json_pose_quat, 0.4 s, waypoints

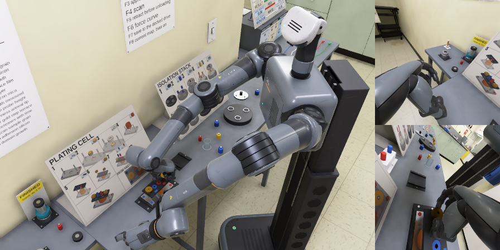R 523 29 59, 0 0 -100, -94 -35 0, 12, tips 17 25 107, 26 65 109, 6 43 74, -13 40 66. L 637 309 129, 24 -60 -77, -86 -49 12, 23, tips 17 -19 108, 26 -73 109, 6 -44 75, -13 -41 67. Base. Camera 505 948 1167, -6 -74 -67, -100 8 0
{"right": {"position": [0.523, 0.029, 0.059], "rotation": [0.001, 0.823, -0.569, -0.001], "gripper": 0.012, "thumb": [0.017, 0.025, 0.107], "index": [0.026, 0.065, 0.109], "middle": [0.006, 0.043, 0.074], "ring": [-0.013, 0.040, 0.066]}, "left": {"position": [0.637, 0.309, 0.129], "rotation": [0.217, 0.823, -0.454, 0.263], "gripper": 0.023, "thumb": [0.017, -0.019, 0.108], "index": [0.026, -0.073, 0.109], "middle": [0.006, -0.044, 0.075], "ring": [-0.013, -0.041, 0.067]}, "base": [0.000, 0.000, 0.000]}

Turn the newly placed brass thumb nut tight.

{"right": {"position": [0.526, 0.029, 0.058], "rotation": [0.001, 0.612, -0.791, 0.001], "gripper": 0.000, "thumb": [0.018, 0.031, 0.106], "index": [0.026, 0.059, 0.106], "middle": [0.006, 0.043, 0.069], "ring": [-0.013, 0.040, 0.061]}, "left": {"thumb": [0.018, -0.019, 0.108], "index": [0.027, -0.073, 0.109], "middle": [0.006, -0.044, 0.074]}}
